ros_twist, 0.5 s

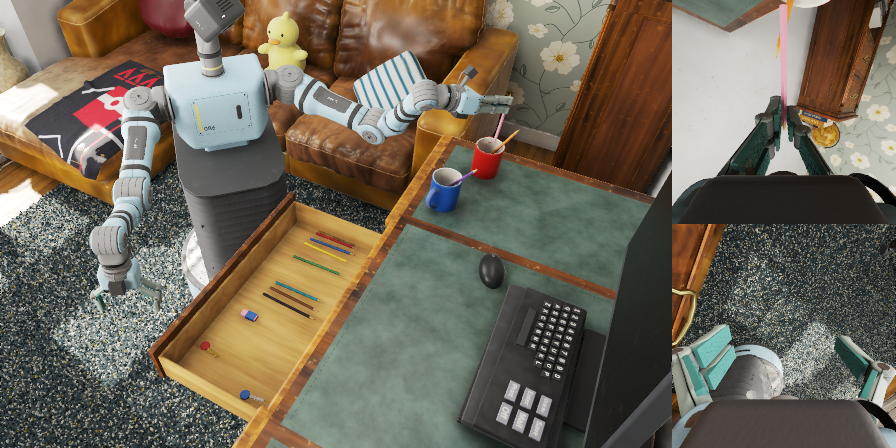R 552 -319 67, 3 -7 -100, -17 -98 7, 120. L 399 710 362, 5 97 -25, -98 0 -19, 6. Camera 1423 -44 1139, -67 19 -72, 28 96 0

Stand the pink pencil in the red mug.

right_twist: {linear: {x: 0.000, y: 0.000, z: 0.000}, angular: {x: 0.00, y: 0.00, z: 0.00}}
right_gripper: {position: 0.120}
left_twist: {linear: {x: 0.010, y: -0.014, z: -0.114}, angular: {x: 0.01, y: -0.01, z: 0.02}}
left_gripper: {position: 0.000}
